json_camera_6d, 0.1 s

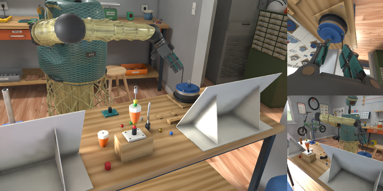R 185 -157 1328, 61 76 23, 18 -42 89, 39. Camera 613, 5 -90 -44
{"arm": {"position": [0.185, -0.157, 1.328], "rotation": [-0.770, 0.504, 0.391, 0.180, -0.417, 0.891], "gripper": 0.039}}

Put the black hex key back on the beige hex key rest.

{"arm": {"position": [0.177, -0.150, 1.331], "rotation": [-0.693, 0.660, 0.290, -0.049, -0.444, 0.895], "gripper": 0.043}}
